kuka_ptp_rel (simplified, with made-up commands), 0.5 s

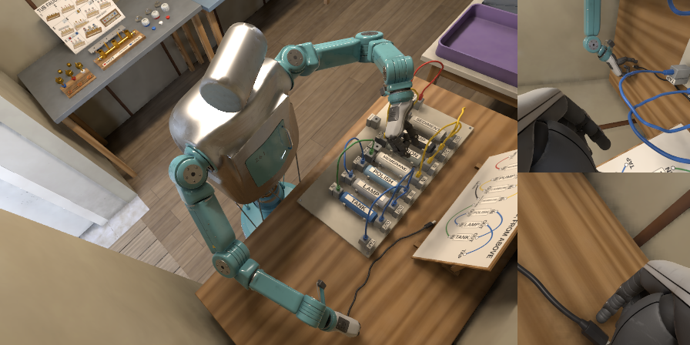R joints 42 23 -26 63 36 -55 -6, 615 -271 17, -1 0 -100, 97 26 -1, 18, tips 15 24 124, 15 69 126, 7 44 74. L joints 59 62 -35 122 82 -62 -54, 499 218 342, 71 1 -71, -1 100 0, 18, tips 15 -24 124, 15 -70 125, 7 -43 74. Torso joints 360. Base. Camera 581 -324 1147, -44 24 -87, 75 63 -20

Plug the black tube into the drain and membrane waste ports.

R: PTP_REL {A1 -0.14, A2 -0.22, A3 -0.01, A4 -0.46, A5 -0.19, A6 0.53, A7 0.05}
R: GRIP(16.4)
R: SET_thumb({thumb_x 0.1, thumb_y 1.3, thumb_z -0.2})
R: SET_index({index_x 0.0, index_y -1.7, index_z -0.1})
L: PTP_REL {A1 0.03, A2 -0.05, A3 -0.02, A4 -0.03, A5 -0.02, A6 -0.04, A7 0.01}
L: GRIP(17.9)
